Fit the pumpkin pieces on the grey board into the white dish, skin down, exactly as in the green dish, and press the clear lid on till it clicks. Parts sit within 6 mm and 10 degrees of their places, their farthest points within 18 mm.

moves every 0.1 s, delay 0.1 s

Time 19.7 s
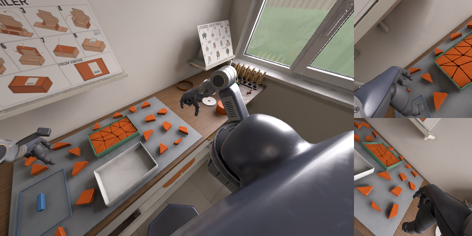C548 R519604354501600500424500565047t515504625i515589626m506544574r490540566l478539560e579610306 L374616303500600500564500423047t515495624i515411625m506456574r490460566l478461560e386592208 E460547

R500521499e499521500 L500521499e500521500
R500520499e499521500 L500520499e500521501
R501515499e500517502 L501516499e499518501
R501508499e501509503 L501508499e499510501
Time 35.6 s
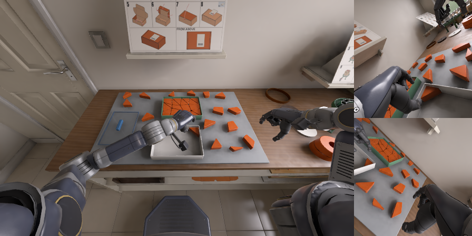C551 R598603314500600500484500599047t515504625i515589626m506544574r490540566l478539560e613608238 L515619333529590532439543433028t515483624i515424625m506457574r490460566l479461559e412612279 E500550

L449491490495493504500
L449491490495492504500e470488478
L449492490495492504500e470486477
L448492490495492504500e472486474
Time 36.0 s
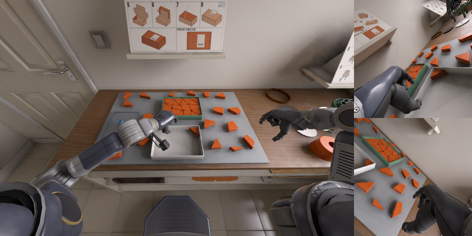C551 R598603314500600500484500599047t515504625i515589626m506544574r490540566l478539560e613609238 L495617329521593529444536425028t515483624i515424625m506457574r490460566l479461559e403610271 E500550

L448491490494492504500e473485472
L448491490494493504500e475483470
L449492490494493503500e478482468
L449491491494492503500
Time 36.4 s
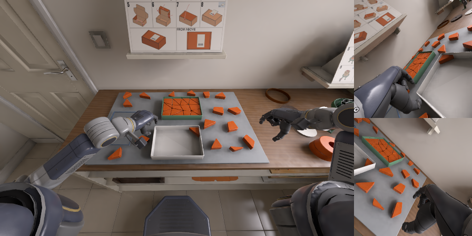C551 R598603314500600500484500599047t515504625i515589626m506544574r490540566l478539560e613608238 L470613325513597522453526416028t515483624i515424625m506457574r490460566l479461559e389602255 E500550

L448491491494492503500
L449491490494492503500
L449492490494492503500e490484467
L449492491494492502500e492484468
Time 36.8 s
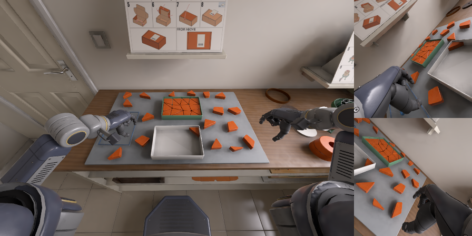C551 R598603314500600500484500599047t515504625i515589626m506544574r490540566l478539560e613608239 L447609321506599515463516409028t515483624i515424625m506457574r490460566l479461559e383595239 E500550

L449492491494492502500e495486471
L449492491494492502500e496487475
L449492491494493502500e497487478
L451492491494493502500e498487482
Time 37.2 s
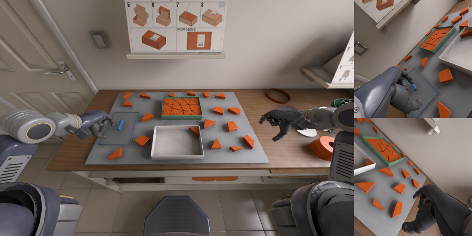C551 R598602314500600500484500599047t515504625i515589626m506544574r490540566l478539560e613608239 L424605318502600506474507404028t515483624i515424625m506457574r490460566l479461559e381589228 E500550

L455492492495493502500e498488486
L465494494496495501500e498491491
L478496496497497501500
L490498498499498501500
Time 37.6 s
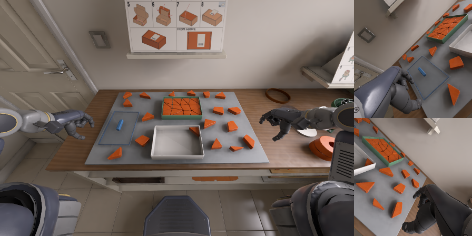C551 R598602314500600500484500599047t515504625i515589626m506544574r490540566l478539560e613608239 L410603315501600501481501402028t515483624i515424625m506457574r490460566l479461559e381586223 E500550

hold
L500500499
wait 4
L501500499
hold
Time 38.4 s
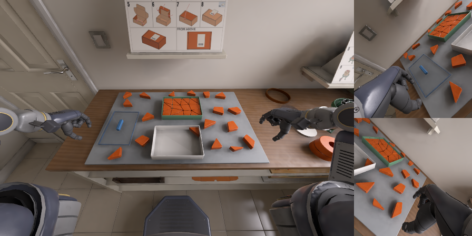C551 R598602314500600500484500599047t515504625i515589626m506544574r490540566l478539560e613608239 L408603315500600500482500402028t515483624i515424625m506457574r490460566l479461559e381585223 E500550

hold
hold
B500503504
B500510517
B500520535
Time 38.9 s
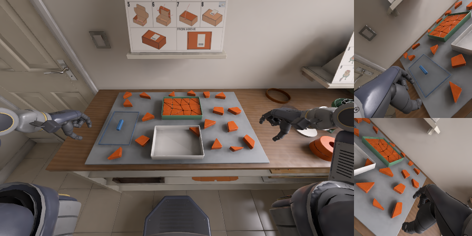C551 R598603314500600500484500599047t515504625i515589626m506544574r490540566l478539560e611608240 L408603315500600500482500402028t515483624i515424625m506457574r490460566l479461559e379585221 E500550

L496501499 B499529551
B499534560
B498536562
B498534559
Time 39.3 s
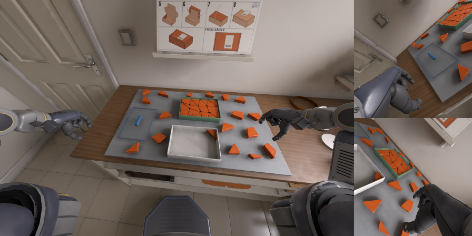C551 R598602314500600500484500599047t515504625i515589626m506544574r490540566l478539560e611608241 L408603315500600500482500402028t515483624i515424625m506457574r490460566l479461559e379585219 E500550

B499528549
B500519534
B500509516
hold
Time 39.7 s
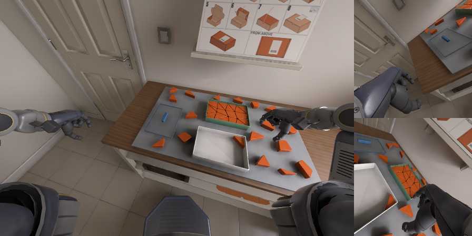C551 R599602314501600500484501599047t515504625i515589626m506544574r490540566l478539560e615608239 L409603315501600501482501402028t515483624i515424625m506457574r490460566l479461559e382585223 E500550

hold
hold
hold
hold
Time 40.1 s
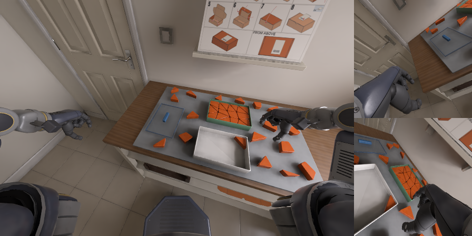C551 R598603314500600500484500599047t515504625i515589626m506544574r490540566l478539560e612608239 L408603315500600500482500402028t515483624i515424625m506457574r490460566l479461559e380585223 E500550

hold
hold
hold
hold
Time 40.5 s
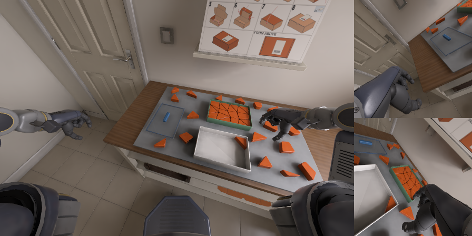C551 R598602314500600500484500599047t515504625i515589626m506544574r490540566l478539560e613608239 L408603315500600500482500402028t515483624i515424625m506457574r490460566l479461559e381585223 E500550

E486500
E459500
E426500
E403500
